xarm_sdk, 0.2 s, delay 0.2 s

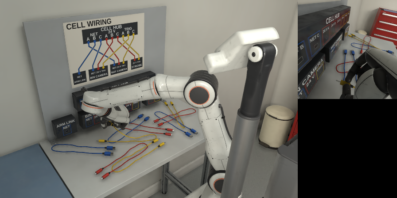R 608 160 64, 41 0 -91, -3 -100 -1, 0, tips 25 52 154, 27 78 156, 9 64 90, -14 61 80, -31 59 73. Base. Camera -325 666 772, 69 -54 -47, -61 -79 1
arm.set_servo_cartesian([608.0, 160.2, 63.9, -179.4, -24.4, -1.9])
arm.set_gripper_position(0)
arm.move_thumb(25.3, 52.3, 154.4)
arm.move_index(26.8, 78.1, 156.5)
arm.move_middle(9.3, 63.7, 89.9)
arm.move_ring(-14.4, 60.9, 80.4)
arm.move_little(-31.2, 59.0, 72.7)
base.move(0.0, 0.0, 0.0)

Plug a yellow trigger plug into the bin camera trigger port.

arm.set_servo_cartesian([656.8, 143.2, 49.7, -179.7, -23.8, -10.0])
arm.move_thumb(27.9, 73.8, 141.8)
arm.move_index(29.9, 58.2, 143.6)
arm.move_middle(9.3, 63.7, 89.6)
arm.move_ring(-14.5, 61.5, 80.0)
arm.move_little(-30.7, 58.9, 72.5)
base.move(-0.1, 0.0, 0.0)
